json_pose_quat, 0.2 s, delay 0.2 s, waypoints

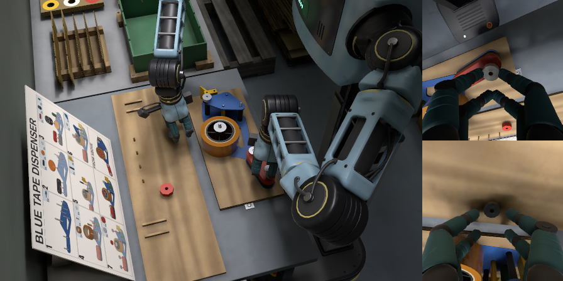R 406 -100 37, -9 -2 -100, 14 -99 0, 38, tips 18 -27 131, 19 27 131, -19 27 131, -19 -27 131. L 239 112 81, 8 -3 -100, 37 93 0, 18, tips 18 14 131, 19 -20 132, -19 -6 127, -19 5 127. Base. Camera 525 728 1063, -15 -59 -79, -97 26 -1
{"right": {"position": [0.406, -0.100, 0.037], "rotation": [0.005, 0.997, 0.070, -0.044], "gripper": 0.038, "thumb": [0.018, -0.027, 0.131], "index": [0.019, 0.027, 0.131], "middle": [-0.019, 0.027, 0.131], "ring": [-0.019, -0.027, 0.131]}, "left": {"position": [0.239, 0.112, 0.081], "rotation": [0.043, 0.189, 0.981, -0.009], "gripper": 0.018, "thumb": [0.018, 0.014, 0.131], "index": [0.019, -0.020, 0.132], "middle": [-0.019, -0.006, 0.127], "ring": [-0.019, 0.005, 0.127]}, "base": [0.000, 0.000, 0.000]}

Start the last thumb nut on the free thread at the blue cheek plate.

{"right": {"position": [0.407, -0.100, 0.028], "rotation": [0.005, 0.997, 0.070, -0.043]}, "left": {"position": [0.239, 0.112, 0.073], "rotation": [0.044, 0.190, 0.981, -0.010], "gripper": 0.003, "thumb": [0.018, -0.003, 0.124], "index": [0.019, 0.008, 0.119], "middle": [-0.019, 0.008, 0.120], "ring": [-0.019, -0.008, 0.120]}, "base": [0.000, -0.001, 0.000]}
